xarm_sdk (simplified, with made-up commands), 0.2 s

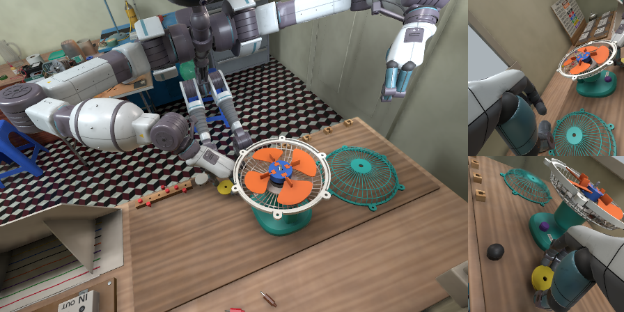R 696 -130 846, 0 0 -100, 71 70 0, 48, tips 22 23 153, 33 91 155, 9 91 154. L 780 320 1064, 12 -12 -98, -69 70 -17, 4, tips 24 -41 133, 26 -76 136, 9 -54 92. Base. Camera 1143 -180 1454, -67 14 -73, 35 93 -13
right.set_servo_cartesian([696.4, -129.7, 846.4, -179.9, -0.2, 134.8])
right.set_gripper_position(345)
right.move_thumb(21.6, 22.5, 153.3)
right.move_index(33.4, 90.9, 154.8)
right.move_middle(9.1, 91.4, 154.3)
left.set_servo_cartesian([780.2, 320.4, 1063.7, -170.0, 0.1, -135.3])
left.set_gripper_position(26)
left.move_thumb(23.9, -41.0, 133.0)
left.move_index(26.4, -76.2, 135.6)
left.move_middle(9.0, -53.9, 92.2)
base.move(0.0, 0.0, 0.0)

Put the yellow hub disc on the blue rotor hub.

right.set_servo_cartesian([696.4, -129.7, 859.4, -179.8, -0.3, 134.8])
right.set_gripper_position(240)
right.move_thumb(22.6, 33.2, 151.3)
right.move_index(33.4, 85.8, 153.4)
right.move_middle(9.0, 85.5, 153.1)
left.set_servo_cartesian([780.2, 320.5, 1061.9, -170.1, 0.1, -135.3])
left.set_gripper_position(29)
left.move_thumb(23.8, -41.0, 133.1)
left.move_index(26.4, -76.7, 134.8)
left.move_middle(9.0, -54.0, 92.3)
base.move(0.0, 0.1, 0.0)
